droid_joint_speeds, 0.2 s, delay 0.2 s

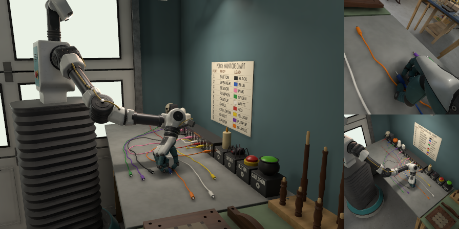R joints 11 48 63 20 -104 153, 259 -683 3, 9 -23 -97, -98 -18 -5, 12, tips 17 28 107, 18 66 108, 6 43 74, -10 40 66, -21 39 60. Torso joints 327. Base. Camera -270 -1491 419, 55 82 -19, 83 -56 -2

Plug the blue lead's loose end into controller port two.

[0.02, -0.03, -0.07, -0.04, 0.06, -0.02, 0.88, 0.000, 0.000, 0.000, 0.000, 0.000, 0.000, 0.000, 0.000, 0.000, 0.000, 0.000, 0.000, 0.000, 0.000, 0.000, 0.000, 0.000, 0.000, 0.00]
